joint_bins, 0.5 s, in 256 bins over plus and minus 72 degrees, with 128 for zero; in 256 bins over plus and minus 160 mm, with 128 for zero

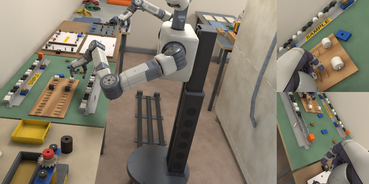R joints 102 107 -80 117 114 -78 -27, 355 -440 225, 0 0 -100, 77 64 0, 25, tips 15 19 124, 15 75 125, 6 43 74, -10 40 66, -21 39 59. L joints 63 21 -68 100 32 -92 67, 584 23 58, 0 0 -100, -100 -1 0, 33, tips 15 -13 124, 15 -79 125, 6 -44 74, -10 -40 66, -21 -39 59. Torso joints 673. Base. Camera 301 1512 813, -5 -88 -48, -99 -1 12

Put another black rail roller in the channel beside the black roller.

128 128 128 128 128 128 128 65 128 128 128 128 128 128 128 128 128 128 128 128 128 128 128 128 143 132 123 135 142 115 87 128 128 128 128 128 128 128 128 128 128 128 128 128 128 128 127 128 128 128
